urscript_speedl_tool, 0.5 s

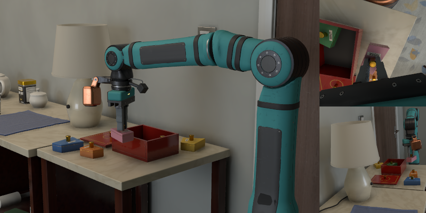R -124 419 1683, 0 100 -1, -34 -1 -94, 17. Camera 540, 0 21 98, 100 0 0

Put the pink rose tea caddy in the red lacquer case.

speedl(in_tool([0.020, -0.084, -0.012, 0.00, 0.00, 1.39]), a=5)
rq_move(255)
